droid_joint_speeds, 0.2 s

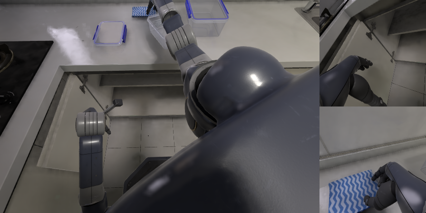R joints 38 81 -24 17 8 -49 70, 709 -644 813, 57 6 -82, 10 -99 0, 27, tips 15 18 124, 15 76 125, 6 43 74, -10 40 66, -22 39 60. L joints -42 19 -4 101 -24 -92 39, 426 -37 660, 0 0 -100, -100 0 0, 96, tips 15 12 123, 21 -106 124, 4 -106 125, -13 -107 122, -28 -104 102. Torso joints 372. Camera 79 -50 1215, 34 -36 -87, -72 -69 0

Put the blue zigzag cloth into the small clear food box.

[0.00, -0.03, 0.00, 0.00, -0.01, 0.02, 0.01, 0.72, 0.000, 0.000, 0.000, 0.000, 0.000, 0.000, 0.000, 0.000, 0.000, 0.000, 0.000, 0.000, 0.000, 0.000, 0.000, 0.00, 0.00, 0.00, 0.00, 0.00, 0.00, 0.00, 0.00, 0.000, 0.000, 0.000, 0.000, 0.000, 0.000, 0.000, 0.000, 0.000, 0.000, 0.000, 0.000, 0.000, 0.000, 0.000, 0.000]
